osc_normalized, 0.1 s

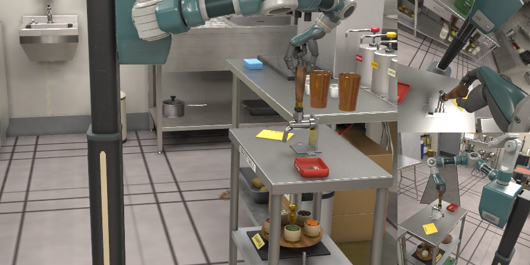R 508 -14 260, 0 -1 -100, -98 21 0, 27, tips 15 26 124, 24 68 125, 6 67 124, -10 43 56, -22 42 51. Base. Camera 115 -1923 652, 4 95 -30, 100 -4 1

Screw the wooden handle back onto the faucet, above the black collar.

[-0.003, -0.001, -0.002, -0.007, 0.000, -0.338, 0.74, 0.000, 0.000, 0.000, 0.000, 0.000, 0.000, 0.000, 0.000, 0.000, 0.000, 0.000, 0.000, 0.000, 0.000, 0.000, 0.000, 0.000, 0.000]
